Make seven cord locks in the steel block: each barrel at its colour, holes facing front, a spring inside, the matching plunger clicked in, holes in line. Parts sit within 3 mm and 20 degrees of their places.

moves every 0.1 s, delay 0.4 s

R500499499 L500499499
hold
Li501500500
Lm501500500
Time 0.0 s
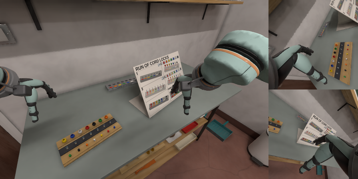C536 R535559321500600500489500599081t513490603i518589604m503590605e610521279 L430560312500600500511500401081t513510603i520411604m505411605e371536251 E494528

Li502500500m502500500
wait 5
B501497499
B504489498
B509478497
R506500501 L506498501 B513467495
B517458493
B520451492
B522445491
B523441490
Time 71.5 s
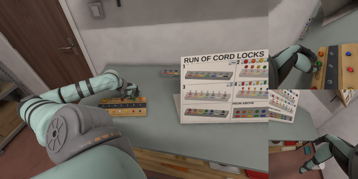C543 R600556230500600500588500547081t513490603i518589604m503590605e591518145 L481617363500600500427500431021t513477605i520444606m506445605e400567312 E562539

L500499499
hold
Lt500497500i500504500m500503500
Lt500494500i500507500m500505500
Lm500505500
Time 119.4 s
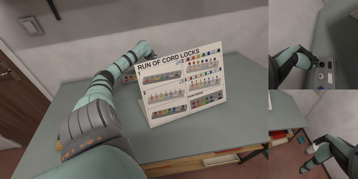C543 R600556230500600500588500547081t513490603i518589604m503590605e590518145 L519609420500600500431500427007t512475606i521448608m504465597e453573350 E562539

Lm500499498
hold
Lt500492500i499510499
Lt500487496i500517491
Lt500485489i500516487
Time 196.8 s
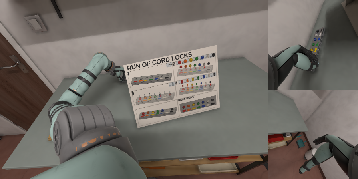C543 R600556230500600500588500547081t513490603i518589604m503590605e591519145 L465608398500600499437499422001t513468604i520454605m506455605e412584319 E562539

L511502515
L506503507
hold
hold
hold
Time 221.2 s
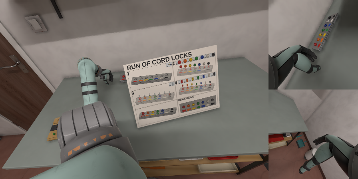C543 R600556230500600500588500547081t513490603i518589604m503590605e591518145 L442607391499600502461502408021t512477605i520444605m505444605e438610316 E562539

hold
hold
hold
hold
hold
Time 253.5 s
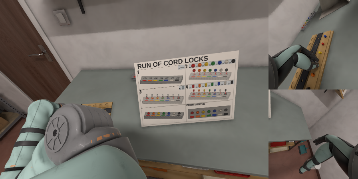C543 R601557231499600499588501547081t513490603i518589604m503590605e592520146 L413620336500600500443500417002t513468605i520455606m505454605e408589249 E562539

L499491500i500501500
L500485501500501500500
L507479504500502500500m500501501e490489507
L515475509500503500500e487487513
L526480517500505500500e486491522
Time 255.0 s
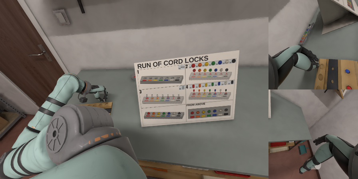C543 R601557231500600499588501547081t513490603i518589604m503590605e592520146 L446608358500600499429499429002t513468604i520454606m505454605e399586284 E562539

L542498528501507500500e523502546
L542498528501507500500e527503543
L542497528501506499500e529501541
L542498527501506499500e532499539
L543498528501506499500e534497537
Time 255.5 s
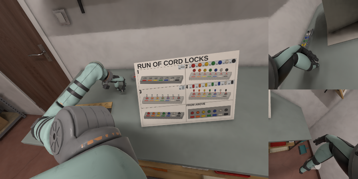C543 R601556231500600499588501547081t513490603i518589604m503590605e592520146 L467608373500600499422499437002t513468604i520454606m505454605e405586306 E562539

L543498528501506499500e537496535
L542498527501506500500e540497532
L542498527501506500500
L542498528501506499500
L542498528501507499500
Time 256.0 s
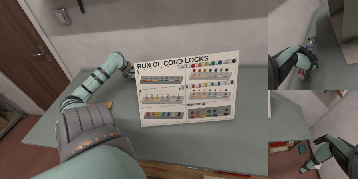C543 R600556230500600499588501547081t513490603i518589604m503590605e592520145 L493608391500600499414499448002t513468604i520454606m505454605e425584333 E562539

L542498526502507499500
L537498523502506499500
L530499519501506499500
L520502512501505499500
L511505505501504499500
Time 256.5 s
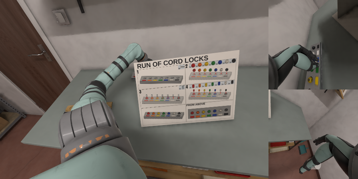C543 R600556230500600499588501547081t513490603i518589604m503590605e592520145 L513608405499600498409499458002t513468604i520454606m505454605e445581345 E562539

L504503500
L501500498501501500500
hold
hold
hold
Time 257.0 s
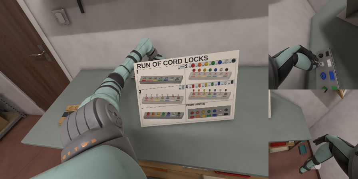C543 R600556230499600499588501547081t513490603i518589604m503590605e591520145 L527610415500600499405500468002t513468604i520454606m505454605e464578350 E562539

L499498499
L499500499
L500505498
L500508498
L500508498
L500505498
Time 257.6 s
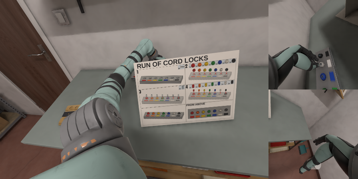C543 R600556230499600499588501547081t513490603i518589604m503590605e591520145 L527610415500600500405500468002t513468604i520454606m505454605e464578350 E562539

hold
hold
L499498499
hold
hold
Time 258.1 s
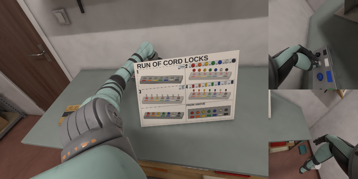C543 R600556230499600499588501547081t513490603i518589604m503590605e591520145 L528615414500600500405500468002t513468604i520454606m505454605e465580349 E562539

Lt500499500
Lt500501500i500499500m500499500
Li500498500
Lt500502500i500497500m500498500
Lt500503500i500497500m500497500
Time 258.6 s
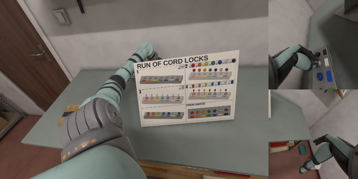C543 R600556230499600499588501547081t513490603i518589604m503590605e591520145 L528615414500600500405500468002t513469604i520454606m505454605e465580350 E562539

Lt500504500i500497500m500496500
Lt500502500i500496500
Lt500501500m500498500
Li500499500
L499497498
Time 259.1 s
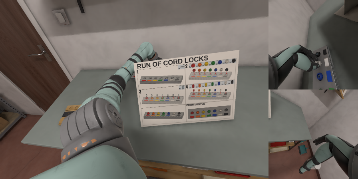C543 R600556230499600499588501547081t513490603i518589604m503590605e591520145 L528615414500600500405500468009t513472604i520450606m505450605e465580350 E562539

L499492498
L498486498
L491484491
L480485482e473504495
L470489473
L463494467
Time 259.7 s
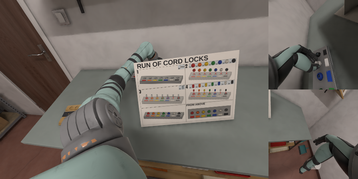C543 R600556230499600499588501547081t513490603i518589604m503590605e591520145 L527613414500600500405500468012t513473604i520448606m505449605e464580350 E562539

L460497465499499500500
L460498464e454506477
L460499464e457506474
L460499464e459505471
L460499464499500500500e462505469
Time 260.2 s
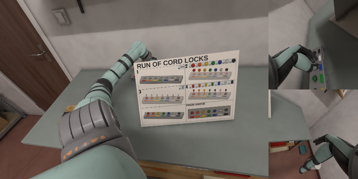C543 R600556230499600499588501547081t513490603i518589604m503590605e591520145 L516608404500600501405500468012t513473604i520448606m505449605e446581345 E562539

L460499465e464504466
L459499464e466502464
L459499464e468501461
L460499464e471501459
L460499465499499501500e474499457
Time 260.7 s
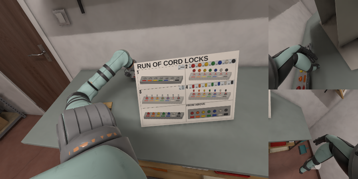C543 R600556230499600499588501547081t513490603i518589604m503590605e592520145 L494608385501600501406501467012t513473604i520448606m505449605e422585330 E562539

L459499465e477498454
L459498464499500500500e480497451
L459499464e483494450
L459499465e487494449
L460500465e491493448
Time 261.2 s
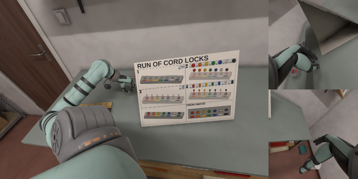C543 R600556230499600499588501547081t513490603i518589604m503590605e592520146 L471608364500600501406500466012t513473604i520448606m505449605e403586301 E562539

L461502466499499500500e496493449
L466507471e501496456
L473512477e506502466
L484515486
L494514495
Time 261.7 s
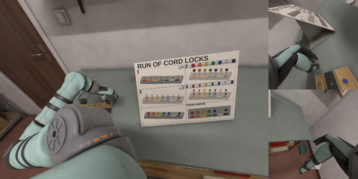C543 R601556231499600499588501547081t513490603i518589604m503590605e592520146 L449608345500600501406501466012t513473604i520448606m505449605e398584273 E562539

L498508499
hold
hold
hold
L500503500
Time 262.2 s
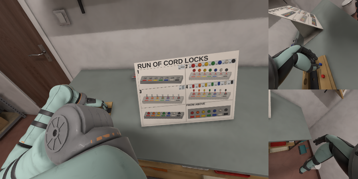C543 R601556231499600499588501547081t513490603i518589604m503590605e592520146 L440615336501600500406501465012t513473604i520448606m505449605e401587262 E562539

L500508500500500501500
L500509500
L500507499
L499504499
hold
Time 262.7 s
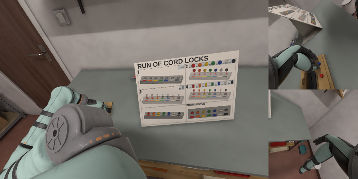C543 R601556231499600499588501547081t513490603i518589604m503590605e592520146 L440617337500600500406500465012t513473604i520448606m505449605e402587262 E562539

hold
L500499500
Lt500497500i500504500m500502500
Lt500495500i500506500m500505500
Lt500495500i500506500
Lt500495500i500507499m500505500
Lt500499500m500505500
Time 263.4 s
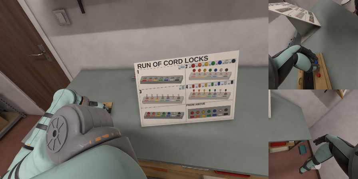C543 R601556231499600499588501547081t513490603i518589604m503590605e592520146 L440620337499600500406499465011t513473604i520449606m505449605e403589262 E562539

Li499501499m500500499
Lt500499499m500499499
hold
hold
L499497500
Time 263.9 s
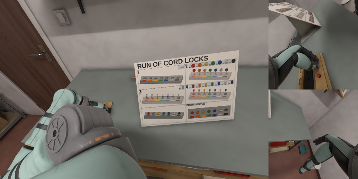C543 R601556231499600499588501547081t513490603i518589604m503590605e592520146 L440620337499600500406499465001t513469605i521456606m505454606e403589262 E562539

L499495500
L500490499i500501500
L501484500
L506478507e491490514
L515475515e490490527
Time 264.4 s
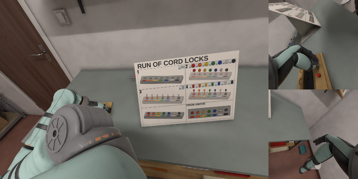C543 R601556231499600499588501547081t513490603i518589604m503590605e592520146 L440619337499600500406499465002t513468604i520454605m505453605e403589262 E562539

L525481525500501500500e493494542
L534490534500502500500e498500552
L538495538501502499500e505504556
L539497538501502499500e511505556
L538499537501502500500e516505554
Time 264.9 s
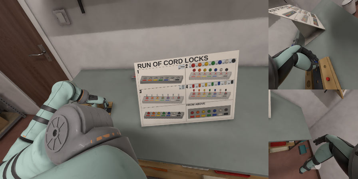C543 R601556231500600499588501547081t513490603i518589604m503590605e592520146 L445609342499600500406499465002t513468604i520454606m505453605e398584274 E562539

L538499537501502500500e520504552
L539498537501502499500e524502550
L539498538501502499500e527501547
L538498538501502500500e531500545
L538498537501502500500
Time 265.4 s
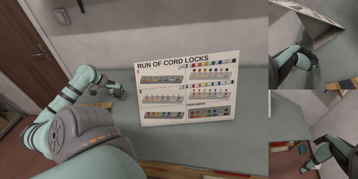C543 R600556230500600499588501547081t513490603i518589604m503590605e592520146 L463608360499600499405499469002t513468604i520454606m505453605e401585298 E562539

L538498537502502499500
L538499537502502499500
L539498537501502500500
L539498538501502500500e547496531
L538498538
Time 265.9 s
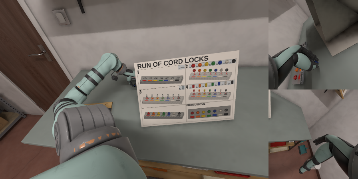C543 R600556230500600499588501547081t513490603i518589604m503590605e592520146 L485608381499600499404499473002t513468604i520454606m505453605e417584325 E562539

L538499536502502499500
L534499532502502499500
L528499527502502500500
L519502517
L510504507501501500500
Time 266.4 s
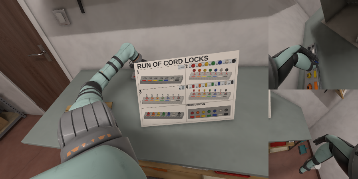C543 R600556230500600499588501547081t513490603i518589604m503590605e592520145 L508608405500600499403499477002t513468604i520454606m505453605e446579346 E562539

L504503502501501499500
hold
L500499498501500500500
hold
hold
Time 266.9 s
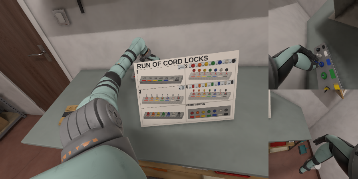C543 R600556230499600499588501547081t513490603i518589604m503590605e591520145 L518610416500600499402500480002t513468604i520454606m505453605e461576351 E562539

L500498499
hold
L499500498
L499505497
L500507497
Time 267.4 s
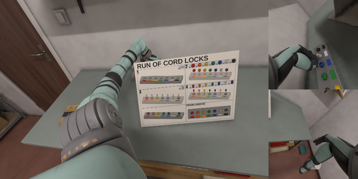C543 R600556230499600499588501547081t513490603i518589604m503590605e591520145 L519610416500600500402500481002t513468604i520454606m505453605e461576351 E562539

L500507498500501500500
L500506499
hold
hold
hold
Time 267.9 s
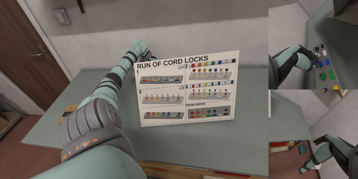C543 R600556230500600499588501547081t513490603i518589604m503590605e591520145 L519613416500600500402500481002t513468604i520454606m505453605e461578350 E562539

hold
L499498498
L499497497
hold
hold
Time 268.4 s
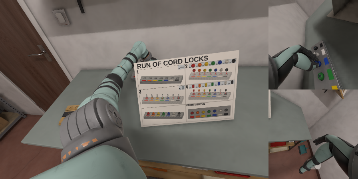C543 R600556230499600499588501547081t513490603i518589604m503590605e591520145 L519615416500600500402500481002t513468604i520454606m505453605e462578350 E562539

hold
hold
Lt500501500i500501500
Li500499500m500499500
Lt500502500i500498500m500498500
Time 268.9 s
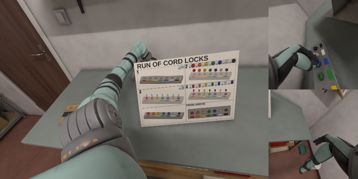C543 R600556230499600499588501547081t513490603i518589604m503590605e591520145 L519614415500600500402500481002t513468604i520454606m505453605e461578350 E562539

Lt500502500i500497500m500497500
Lt500503500i500496500m500496500
Li500495500m500498500
Lm500499500
L500494499i500498500
